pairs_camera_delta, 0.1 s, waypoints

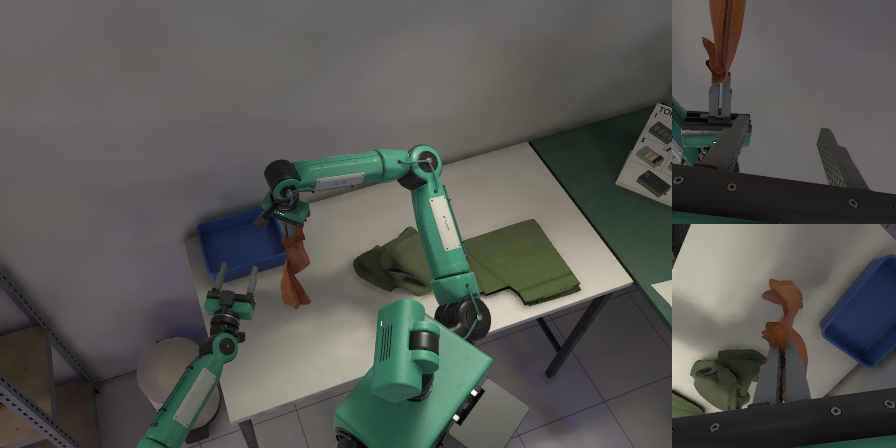R -123 19 1580, 1 59 81, -91 -33 25, 4. L -242 116 1520, 15 -85 51, -99 -9 13, 69. Base. Camera 1650, -1 -60 -80

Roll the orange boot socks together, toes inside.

R: position x=+0 y=+1 z=+1 rotation rx=+0.0 ry=+0.0 rz=-0.1 grip=-1 | L: position x=+72 y=-24 z=+39 rotation rx=-2.7 ry=+5.5 rz=+13.9 | base forward=+0 left=+0 turn_left=+0.0
